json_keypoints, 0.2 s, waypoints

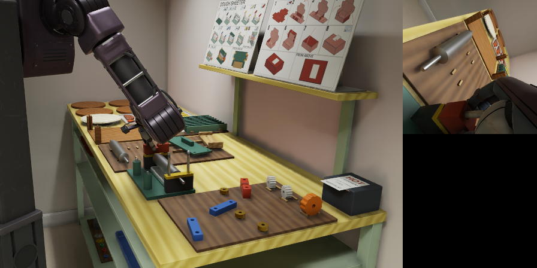R 435 -72 91, 33 -22 -92, 60 80 2, 18, tips 12 23 105, 20 53 105, 5 54 105, -9 36 47, -18 35 42. Base. Camera -577 -860 486, 83 49 -26, 51 -86 3
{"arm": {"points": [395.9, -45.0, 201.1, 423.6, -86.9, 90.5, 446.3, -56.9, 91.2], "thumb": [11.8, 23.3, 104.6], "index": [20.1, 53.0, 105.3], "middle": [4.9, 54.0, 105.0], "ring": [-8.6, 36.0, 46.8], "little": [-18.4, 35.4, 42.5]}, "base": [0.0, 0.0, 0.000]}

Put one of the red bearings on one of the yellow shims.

{"arm": {"points": [395.1, -44.6, 198.0, 428.0, -80.7, 87.9, 441.6, -62.7, 88.3], "thumb": [14.4, 41.2, 98.7], "index": [18.5, 42.9, 101.8], "middle": [4.6, 46.4, 102.0], "ring": [-8.9, 35.4, 46.6], "little": [-18.1, 35.4, 42.4]}, "base": [0.0, 0.2, 0.000]}
